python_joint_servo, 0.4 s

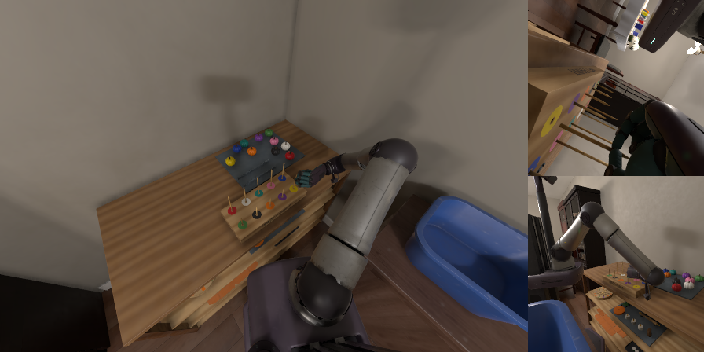R joints 45 64 18 76 38 102 137, 504 -70 133, 45 86 -23, -88 47 2, 0, tips 18 38 106, 19 53 108, 7 45 64, -11 42 57, -22 41 52. Torso joints 638. Base. Head -8 50. Camera 18 141 759, 63 -9 -77, -14 -99 0
arm.servo_j([0.778, 1.111, 0.312, 1.335, 0.667, 1.775, 2.391])
arm.gripper.move(0.000)
arm.move_thumb(0.018, 0.038, 0.106)
arm.move_index(0.019, 0.053, 0.108)
arm.move_middle(0.007, 0.045, 0.064)
arm.move_ring(-0.011, 0.042, 0.057)
arm.move_little(-0.022, 0.041, 0.052)
torso.move(0.638)
base.move(0.000, 0.000, 0.000)
head.move(-0.142, 0.876)

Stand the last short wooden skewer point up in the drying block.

arm.servo_j([0.767, 1.101, 0.297, 1.348, 0.650, 1.744, 2.387])
arm.move_thumb(0.018, 0.042, 0.105)
arm.move_index(0.020, 0.049, 0.106)
arm.move_ring(-0.011, 0.043, 0.057)
arm.move_little(-0.021, 0.041, 0.052)
